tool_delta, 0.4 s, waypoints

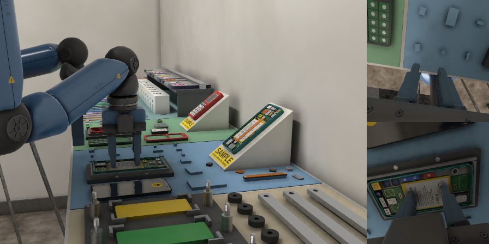R -136 293 892, 0 100 0, -97 0 -24, 44. L -275 275 1016, 0 100 0, 24 0 -97, 30. Base. Camera 314, 0 22 98, 100 0 0

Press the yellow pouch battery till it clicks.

R500501495500500500500 L501499500500500500500 B500500500
